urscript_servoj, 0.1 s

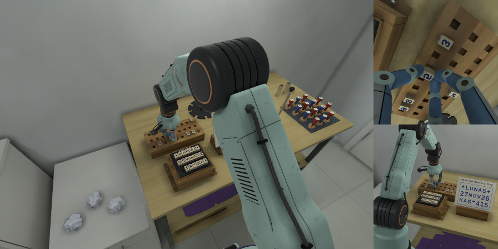R joints -4 35 91 -2 40 4, 554 36 86, 10 0 -100, 100 1 10, 12, tips 0 -29 147, 6 2 147, -6 2 147. Torso joints 275. Base. Camera 46 177 705, 63 -28 -73, -41 -91 0
servoj([-0.0661, 0.6069, 1.5961, -0.0267, 0.7045, 0.0703])
rq_move(234)
set_thumb([0.000, -0.029, 0.147])
set_index([0.006, 0.002, 0.147])
set_middle([-0.006, 0.002, 0.147])
set_torso([0.275])
set_base([0.000, 0.000, 0.0000])

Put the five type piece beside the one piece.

servoj([-0.0700, 0.5459, 1.6306, -0.0274, 0.7313, 0.0741])
rq_move(238)
set_thumb([0.000, -0.021, 0.144])
set_index([-0.007, -0.004, 0.140])
set_middle([0.008, -0.004, 0.139])
